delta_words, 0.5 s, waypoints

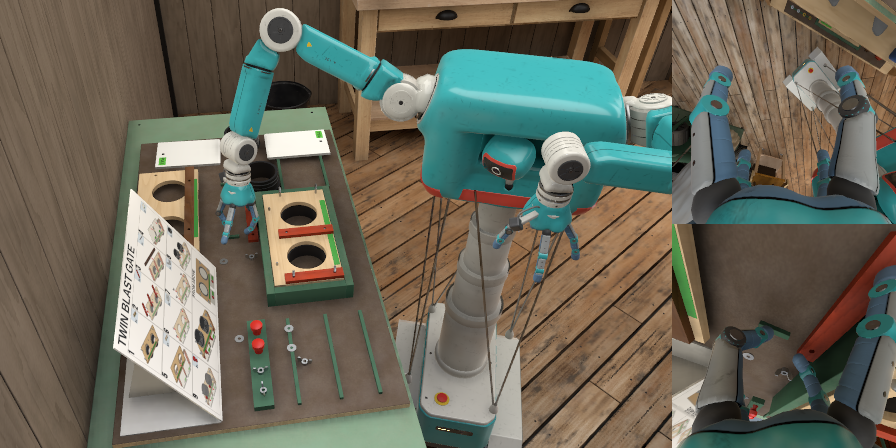R -226 1091 1202, -6 96 -27, 97 -1 -23, 35, tips 0 -24 123, 97 0 108, 0 24 123, -92 0 112. L 400 841 880, 0 100 0, -98 0 19, 126, tips 0 73 123, 73 0 123, 0 -73 123, -73 0 123. Base. Camera 1135, 1 67 75, 100 -2 0

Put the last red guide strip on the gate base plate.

R down 1 tipaway 0 open 1t500500500i499500501m500499500r496500496 L right 0 tipaway 0 B500500500
